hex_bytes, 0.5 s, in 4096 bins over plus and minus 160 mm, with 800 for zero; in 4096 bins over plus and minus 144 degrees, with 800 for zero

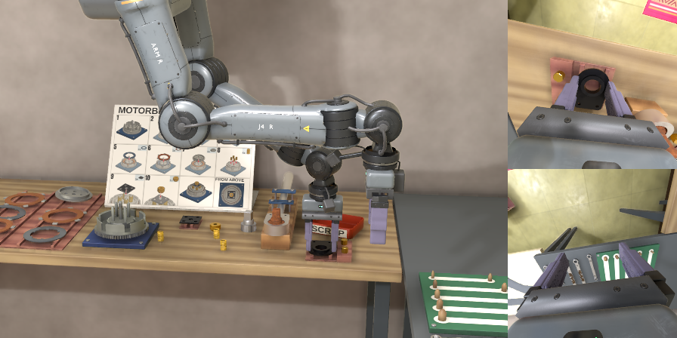R 236 558 1451, 0 100 0, 11 0 99, 94. L 165 747 1823, 0 100 0, -99 0 11, 50. Base. Camera 775, 0 29 96, 100 0 0

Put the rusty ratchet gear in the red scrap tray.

8008008008008008000008038057A0800800800777800800800
